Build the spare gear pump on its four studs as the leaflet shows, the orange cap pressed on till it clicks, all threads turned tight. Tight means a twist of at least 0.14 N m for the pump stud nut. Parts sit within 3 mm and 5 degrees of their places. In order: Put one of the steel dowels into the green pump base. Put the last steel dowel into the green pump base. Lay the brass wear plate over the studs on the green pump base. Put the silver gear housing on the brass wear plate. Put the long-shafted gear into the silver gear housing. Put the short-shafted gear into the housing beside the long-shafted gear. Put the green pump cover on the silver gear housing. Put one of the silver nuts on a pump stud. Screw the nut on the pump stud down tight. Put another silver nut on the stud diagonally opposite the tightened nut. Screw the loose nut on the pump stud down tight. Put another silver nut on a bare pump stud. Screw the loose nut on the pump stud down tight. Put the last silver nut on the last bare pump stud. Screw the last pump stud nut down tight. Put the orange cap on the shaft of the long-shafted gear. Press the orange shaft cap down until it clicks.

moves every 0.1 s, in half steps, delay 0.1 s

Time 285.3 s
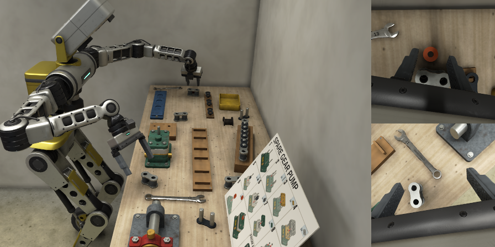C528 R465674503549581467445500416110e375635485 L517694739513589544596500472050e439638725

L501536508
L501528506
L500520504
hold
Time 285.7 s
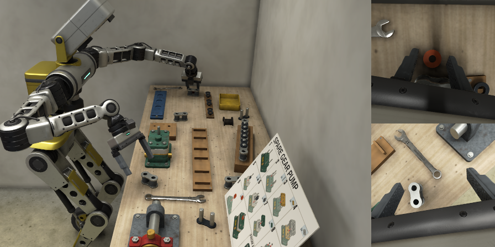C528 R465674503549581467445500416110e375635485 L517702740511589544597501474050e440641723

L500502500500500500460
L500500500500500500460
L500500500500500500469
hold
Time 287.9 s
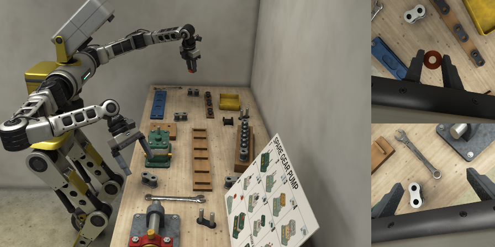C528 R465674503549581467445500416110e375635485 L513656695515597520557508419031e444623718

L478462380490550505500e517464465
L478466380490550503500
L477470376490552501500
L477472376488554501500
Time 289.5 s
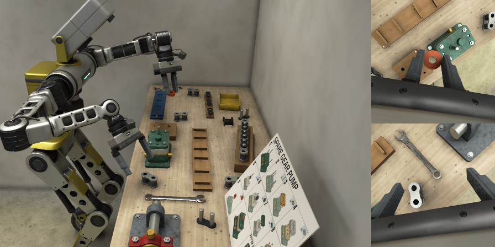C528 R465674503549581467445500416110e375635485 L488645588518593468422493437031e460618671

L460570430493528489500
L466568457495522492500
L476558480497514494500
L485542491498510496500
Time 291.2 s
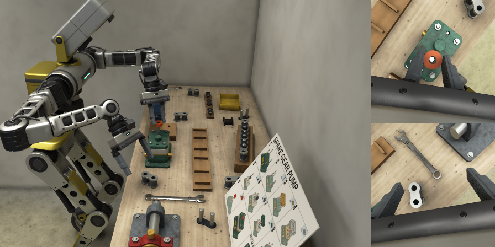C528 R465674503549581467445500416110e375635485 L477669571518589458408500461031e462631665

L500510500
L500510500
L500510500
L500510500
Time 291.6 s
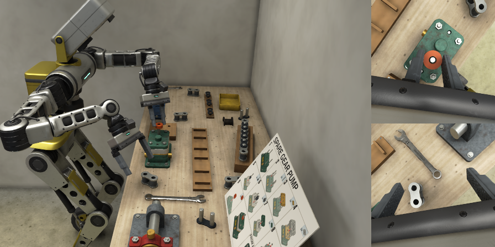C528 R465674503549581467445500416110e375635485 L477671571518589458408501461031e462632665

L500510500
L500510500
L500514502502500498500
L500512500
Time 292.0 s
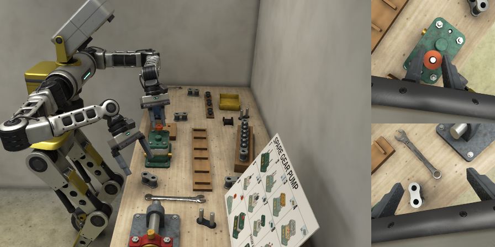C528 R465674503549581467445500416110e375635485 L477674571518589458408500461031e462633665

L500510500
L500510500
L500510500
L500510500
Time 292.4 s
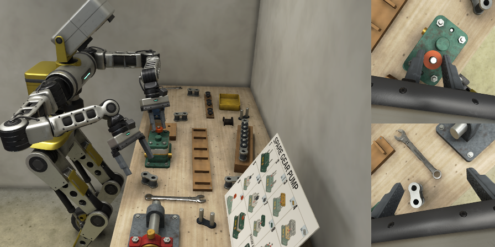C528 R465674503549581467445500416110e375635485 L477676571519589459408501462031e462634665

L500510500
L500510500
L502510500
L502510500
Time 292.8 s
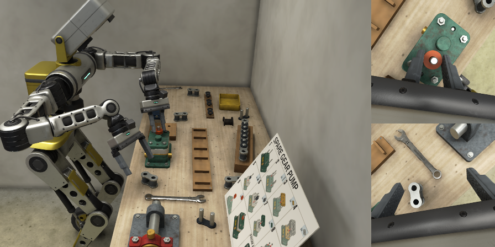C528 R465674503549581467445500416110e375635485 L477678571519589459408501461031e462635665

L500510500
L500510500
hold
hold
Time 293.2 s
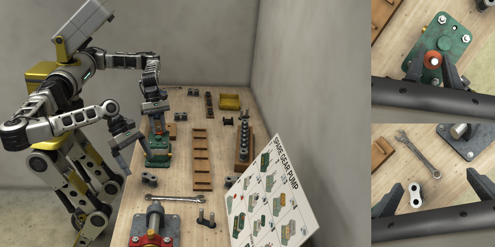C528 R465674503549581467445500416110e375635485 L477680571519589459408501462031e462636665

hold
L500500500500500500510
hold
L502494496
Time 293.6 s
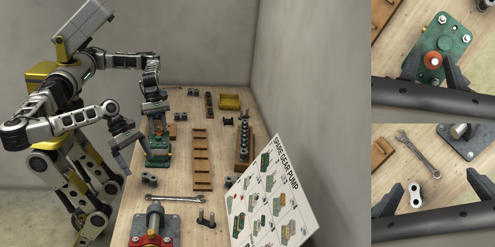C528 R465674503549581467445500416110e375635485 L477680571519589459408501461041e462636665

L503486494500502502500
L501482494
L502486498500500500500
L500492500
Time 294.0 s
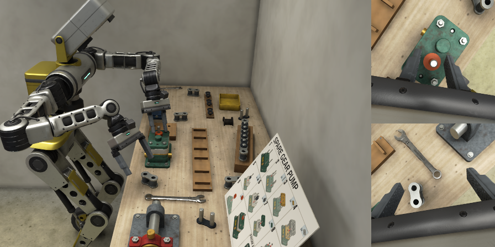C528 R465674503549581467445500416110e375635485 L477677570517589459407501462041e462635664

hold
hold
L500500500500500500476
hold
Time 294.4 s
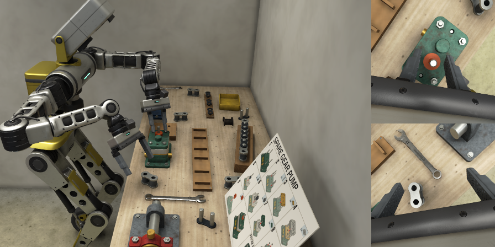C528 R465674503549581467445500416110e375635485 L477677570518589459408501462041e462635664

hold
hold
L500502500
L500508500
L500516502
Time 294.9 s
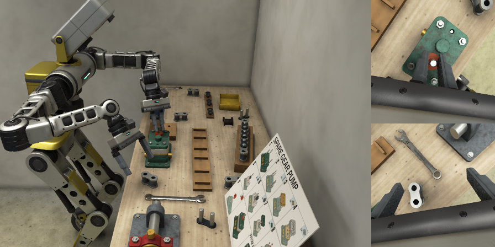C528 R465674503549581467445500416110e375635485 L477677570518589459407501462017e462635664

L500518502
L500518502
L500522502
L500528502
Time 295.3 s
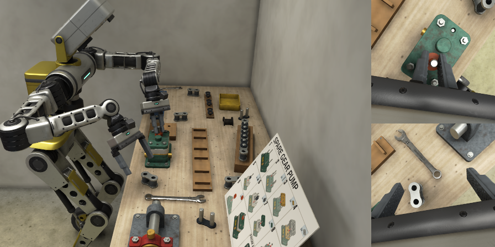C528 R465674503550580467445500416110e375635485 L477679570518589458407501462017e462636665

L500532502
L500534502
L500534502
hold
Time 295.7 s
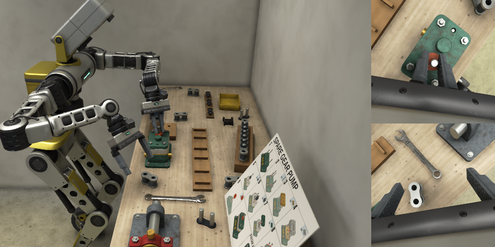C528 R465674503550580467445500416110e375635485 L477679570519588457407501462017e462636665

hold
L500524502
L500512500
L500498500
L500482498e499482494
L500470500e500478500
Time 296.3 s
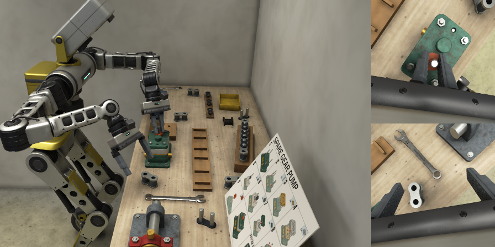C528 R465674503549581467445500416110e375635485 L477679570518589458407500462017e462636665

Re500498500 L497466506e500478504
L495462510
L495450512
L488432517
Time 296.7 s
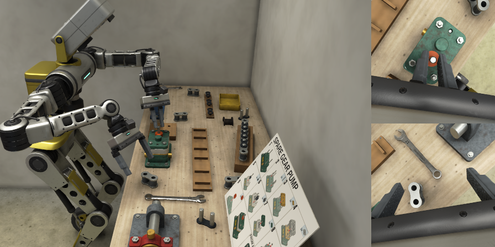C528 R465674503549581467445500416110e375635485 L477672571518589459408501462017e462631665

L480422526500500500540
L462418543500500500540
L447420554500500500540
L445432553500500500540
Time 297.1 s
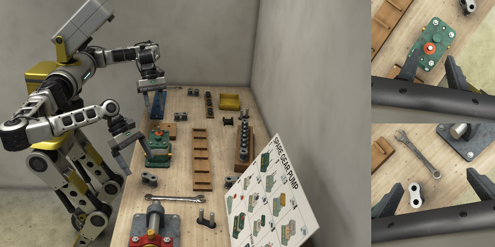C528 R465674503549581467445500416110e375635485 L472656577518589458408501462057e461623670

L452448544500500502540
L467464531500500502513
L480474522
L489486511
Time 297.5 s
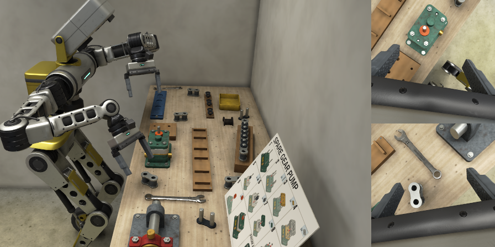C528 R465674503549581467445500416110e375635485 L462643587518589458408500462110e460617678

hold
hold
hold
hold
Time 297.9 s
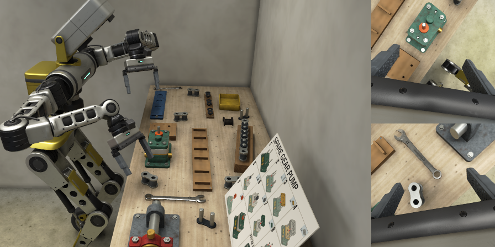C528 R465674503549581467445500416110e375635485 L460642588518589458408500462110e459616679

hold
hold
hold
hold
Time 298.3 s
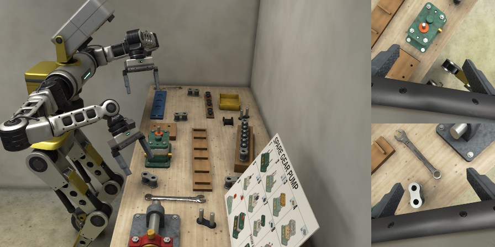C528 R465674503549581467445500416110e375635485 L460642588517589458408500462110e459616679

hold
hold
hold
hold
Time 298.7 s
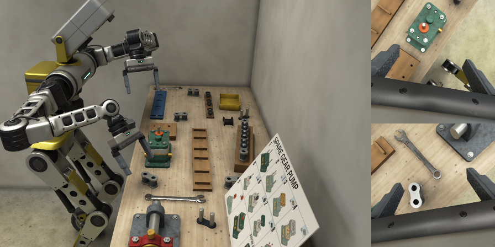C528 R465674503549581467445500416110e375635485 L460642588517589458408500462110e459616679

done
